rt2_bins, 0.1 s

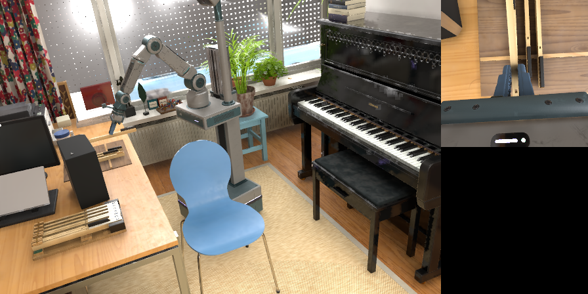R 653 -67 183, 50 -12 -86, -24 -97 0, 10. Base. Camera 1303 2074 1039, -50 -75 -44, -80 60 -12

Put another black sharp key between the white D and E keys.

0 122 148 131 128 129 133 254 128 128 128
